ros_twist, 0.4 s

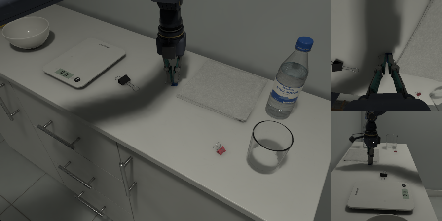R 576 215 826, 4 -2 -100, 93 -37 4, 6. Camera 435 -396 1329, 13 68 -72, 98 -20 -1

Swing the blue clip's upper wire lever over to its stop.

twist: {linear: {x: 0.026, y: -0.011, z: -0.009}, angular: {x: 0.19, y: 0.49, z: 0.01}}
gripper: {position: 0.033}
